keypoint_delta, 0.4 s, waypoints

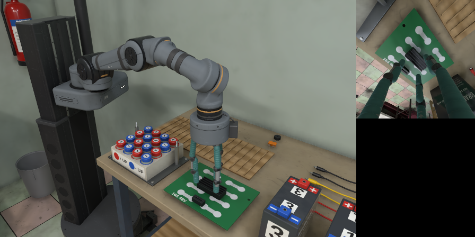R 88 505 594, 5 100 -5, 66 0 75, 63. Base. Camera 563, 0 46 89, 100 0 0

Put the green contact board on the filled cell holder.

R500515500 B500500500
